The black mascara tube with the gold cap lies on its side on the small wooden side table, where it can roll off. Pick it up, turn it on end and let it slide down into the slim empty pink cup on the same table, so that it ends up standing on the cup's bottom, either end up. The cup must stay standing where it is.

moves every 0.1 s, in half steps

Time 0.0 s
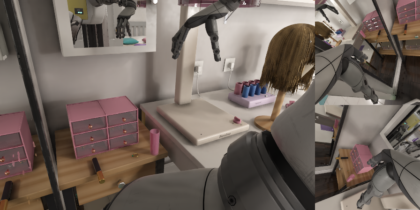C524 R525525397500600500405500530104t509490633i525612635m507613635r489613631e637471381 L498555275500600500595500469104t509510633i525388635m507387635r489387631e544564209

R502498497 L501498498
hold
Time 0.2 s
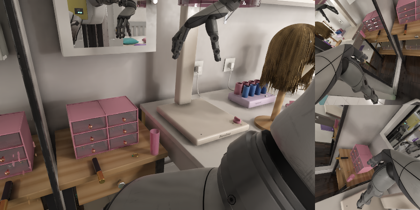C524 R525525397500600500405500530104t509490633i525612635m507613635r489613631e638471381 L498555275500600500595500469104t509510633i525388635m507387635r489387631e544564209

Rr500489501
Rr499455493
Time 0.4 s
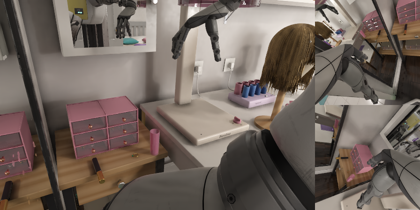C524 R525525397500600500405500530104t509490633i525612635m507613635r489607632e638471381 L498555275500600499595500469104t509510633i525388635m507387635r489387631e544564209

Ri501500500r499436468
Rr500445443
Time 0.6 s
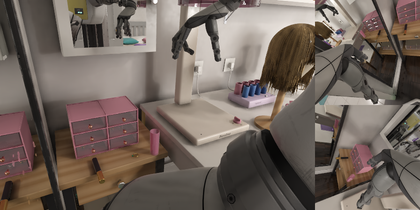C524 R525525397500600500405500530104t509490633i525612635m507613635r488557613e638471381 L498555275500600499595500469104t509510633i525388635m507387635r489387631e544564209

Rr501474448
Rr501495471
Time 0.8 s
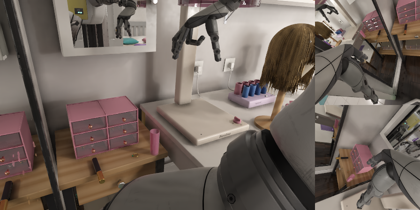C524 R525525397500600500405500530104t509490633i526612635m507613635r488543576e638471381 L498555275500600499595500469104t509510633i525388635m507387635r489387631e544564209

hold
Rt500502501i500499500
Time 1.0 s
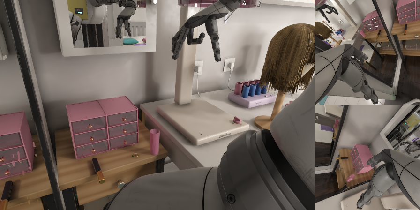C524 R525525397500600500405500530104t509490633i526612635m507613635r489543572e638471381 L498555276500600499595500469104t509510633i525388635m507387635r489387631e544564209

R495506486502494504500t501506501i500496501m500496500e502524497
R486518469506484509500t501509501i500493501m500493500e506556492
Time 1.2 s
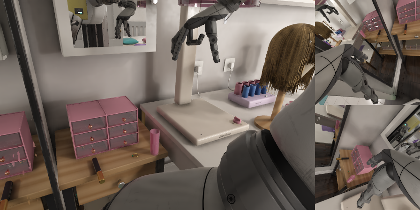C524 R524526395498600501404498527101t509493634i526610636m507611635r489543572e638473380 L498555275500600500595500469104t509510633i525388635m507387635r489387631e544564209

R474536448510474517500t502510500i500490500m500490500
R462550431512464524500t501507500i500489500m500489500
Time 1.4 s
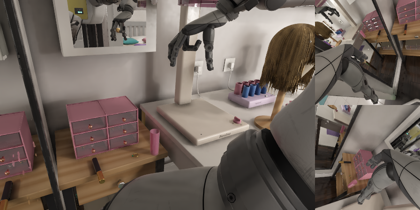C524 R521531389491599504402490516086t510501636i526602636m506604635r489543572e638480379 L498555276500600499595500469104t509510633i525388635m507387635r489387631e544564209

R454562421515458526500i500491499m500489500e496560492 L501500496
R450568417517456528500t500502499i500491500m500489500
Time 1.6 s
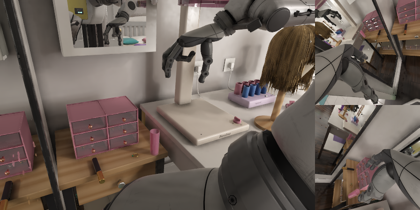C524 R515538381481598508402481500079t511502634i526596635m506597635r489543572e637487379 L498555275500600499595500469104t509510633i525388635m507387635r489387631e544564209

R443574420518458526500t501506500i500490500m500489500
R438578423519458524500t501509500i500489500m500489500
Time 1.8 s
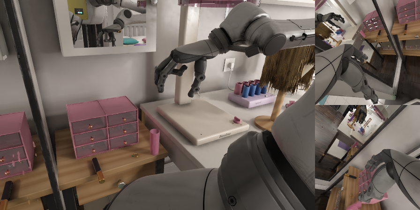C524 R508546373470595512405472483069t511505634i526590636m506590635r489543572e635497378 L498555275500600499595500469104t509510633i525388635m507387635r489387631e544564209

R431584428519460522500t502510500i500489500m500489500
R428588436518464519500t502509500i500496500m500495500
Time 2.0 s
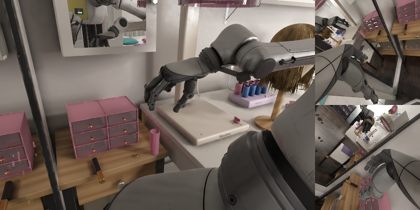C524 R500555366462591514411468467056t512511634i526583636m506584635r489543572e629508377 L498555275500600499595500469104t509510633i525388635m507387635r489387631e544564209

R424590445518470513500t502510500i500496500m500496500
R421592456517474508500t500504499i500496499m500497499r500500499
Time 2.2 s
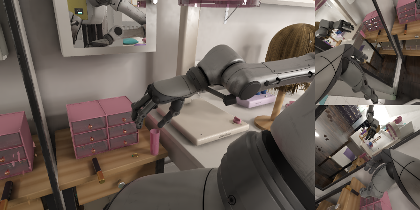C524 R491565361456589515417467456049t513517634i526582636m506582635r489543572e622518376 L498555275500600499595500469104t509510633i525388635m507387635r489387631e544564209

R417594470516480502500t501518497i499488498m500489497r500500497
R414594485515486496500t500499500i500501500m501500500r500500499
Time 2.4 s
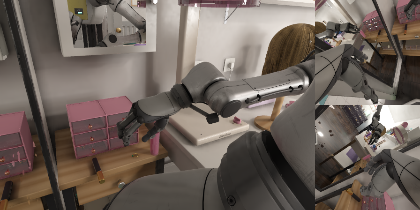C524 R482575358455588518420469449036t514524633i525575634m506576634r489543570e612525375 L498555275500600499595500469104t509510633i525388635m507387635r489387631e544564209

R411592498514494488500t500501501i500502501m500501501
R409590512512500481500t499495501i500506501m500506502e383548492
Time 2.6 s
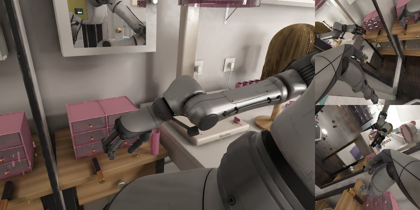C524 R472585359460589521419476446043t514521634i525580635m507580635r489543571e600531375 L498555275500600499595500469104t509510633i525388635m507387635r489387631e544564209

R413582522510504477500i500502500
R423572532506508475500
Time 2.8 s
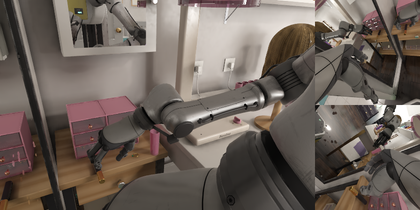C524 R463594362468591525417485447044t514521634i525581635m507581635r489543571e587535374 L498555275500600499595500469104t509510633i525388635m507387635r489387631e544564209

R438556533504510475500
R454540528501510478500
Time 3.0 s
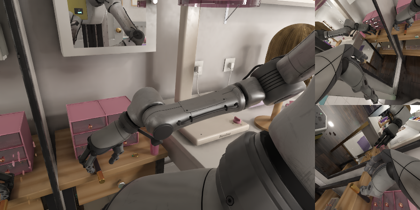C524 R457600365477594526414493450045t514521634i525581635m507582636r489543571e576536374 L498555275500600499595500469104t509510633i525388635m507387635r489387631e544564209

R474522518501508486500
hold
